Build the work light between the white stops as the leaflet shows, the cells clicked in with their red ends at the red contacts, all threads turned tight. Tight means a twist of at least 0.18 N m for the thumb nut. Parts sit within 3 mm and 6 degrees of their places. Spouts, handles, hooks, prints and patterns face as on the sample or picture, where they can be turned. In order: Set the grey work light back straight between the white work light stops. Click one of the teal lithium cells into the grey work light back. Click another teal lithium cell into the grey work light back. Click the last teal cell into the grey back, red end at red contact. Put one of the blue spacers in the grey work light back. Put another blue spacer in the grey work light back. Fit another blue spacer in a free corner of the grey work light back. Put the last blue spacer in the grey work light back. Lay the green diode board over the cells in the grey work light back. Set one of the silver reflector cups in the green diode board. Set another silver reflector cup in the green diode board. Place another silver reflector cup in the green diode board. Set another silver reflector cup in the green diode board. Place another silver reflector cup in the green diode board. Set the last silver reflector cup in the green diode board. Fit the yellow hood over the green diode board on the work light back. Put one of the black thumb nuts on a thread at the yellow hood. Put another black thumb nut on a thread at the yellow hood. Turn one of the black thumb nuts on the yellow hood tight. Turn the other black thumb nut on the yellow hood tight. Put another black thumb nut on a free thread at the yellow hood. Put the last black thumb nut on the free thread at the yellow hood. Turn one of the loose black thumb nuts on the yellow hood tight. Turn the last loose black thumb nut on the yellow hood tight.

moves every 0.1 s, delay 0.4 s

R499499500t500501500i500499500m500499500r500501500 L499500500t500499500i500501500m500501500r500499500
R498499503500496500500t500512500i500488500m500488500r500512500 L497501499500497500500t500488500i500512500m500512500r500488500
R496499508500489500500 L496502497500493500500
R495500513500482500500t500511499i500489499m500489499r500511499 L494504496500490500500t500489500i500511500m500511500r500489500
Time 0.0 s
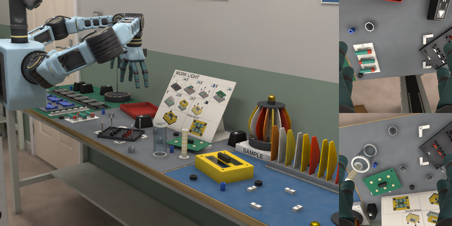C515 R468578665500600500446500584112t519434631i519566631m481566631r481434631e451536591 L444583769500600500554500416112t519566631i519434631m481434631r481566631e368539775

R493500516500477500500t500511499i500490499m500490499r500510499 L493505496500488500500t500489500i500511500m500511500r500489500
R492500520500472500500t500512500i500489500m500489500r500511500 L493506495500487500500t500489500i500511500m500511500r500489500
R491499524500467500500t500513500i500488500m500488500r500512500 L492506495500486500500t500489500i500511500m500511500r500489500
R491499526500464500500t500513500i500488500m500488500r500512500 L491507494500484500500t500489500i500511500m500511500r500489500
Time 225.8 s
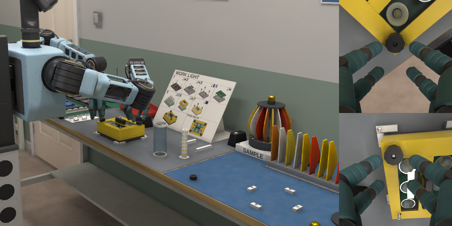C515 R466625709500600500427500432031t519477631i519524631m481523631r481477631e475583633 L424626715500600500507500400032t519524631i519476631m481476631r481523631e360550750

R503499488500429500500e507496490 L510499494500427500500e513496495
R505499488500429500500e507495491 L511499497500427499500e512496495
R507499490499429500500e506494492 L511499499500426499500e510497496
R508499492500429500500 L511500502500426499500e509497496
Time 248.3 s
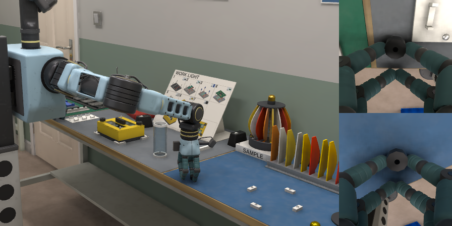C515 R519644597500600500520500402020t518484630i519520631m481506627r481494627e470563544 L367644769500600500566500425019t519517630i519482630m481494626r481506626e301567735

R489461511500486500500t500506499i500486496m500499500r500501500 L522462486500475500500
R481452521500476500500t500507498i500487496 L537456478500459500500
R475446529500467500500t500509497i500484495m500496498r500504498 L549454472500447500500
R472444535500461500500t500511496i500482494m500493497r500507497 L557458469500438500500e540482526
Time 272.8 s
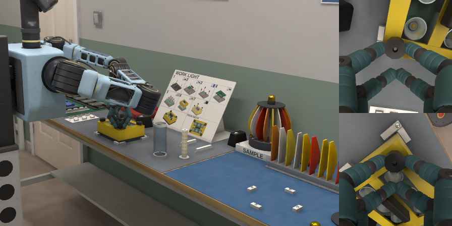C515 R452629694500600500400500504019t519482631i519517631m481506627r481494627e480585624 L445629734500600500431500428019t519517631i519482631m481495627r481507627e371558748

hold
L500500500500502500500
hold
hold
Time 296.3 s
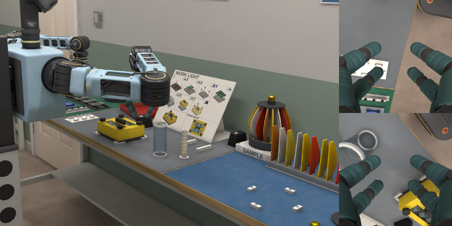C515 R476606654500600500400500505035t518475631i519526631m481525631r481475631e490566581 L404606733500600500436500423034t519525631i519475631m481476631r481524631e329554750

done
